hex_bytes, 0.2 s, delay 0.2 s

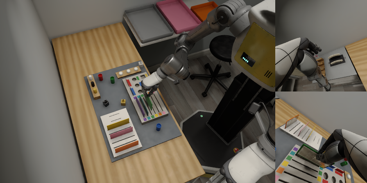R 62 994 662, -9 100 -4, -94 -10 -32, 0, tips 18 45 134, 18 59 135, 7 48 67, -11 47 60. L 235 600 140, 0 100 0, 81 0 59, 104, tips 9 10 133, 25 -112 135, 7 -113 135, -11 -113 131. Base. Camera 1156, 0 82 57, 100 0 0

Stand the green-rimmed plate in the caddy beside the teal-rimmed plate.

7FB7F4863800800800FFF8008008008008008008008008008008008008048027FE800800800000800800800800800800800800800800800800800800800
